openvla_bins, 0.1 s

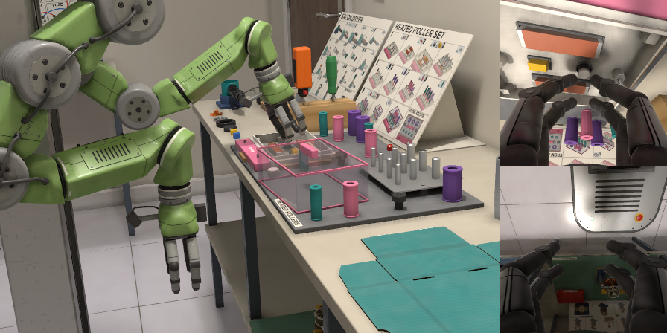R -125 203 1277, 6 95 29, -21 -27 94, 59, tips 18 -38 147, 18 37 147, -18 38 147, -18 -37 147. L 102 -84 1660, 38 84 38, -34 -26 90, 15, tips 18 15 146, 18 -16 146, -18 -17 146, -18 16 147. Base. Camera 1245, -6 -95 -29

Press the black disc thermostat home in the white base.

128 128 128 128 128 128 122 128 128 128 128 128 128 128 128 128 128 128 128 128 128 128 128 128 128 16 128 126 128 128 129 128 128 130 128 128 127 128 128 128 128
